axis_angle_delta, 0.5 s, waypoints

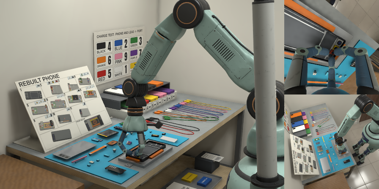R 422 93 18, -12 17 -98, 2 98 17, 16, tips 0 -16 133, 14 8 133, -14 8 132. Base. Camera -320 1192 614, 53 -81 -26, -84 -55 1

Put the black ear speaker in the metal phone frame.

position: 0.1 -0.9 2.0; rotation: -0.31 0.12 -0.94 1.6; gripper: 1.5; thumb: 0.0 0.0 0.0; index: 0.0 0.0 0.0; middle: 0.0 0.0 0.0
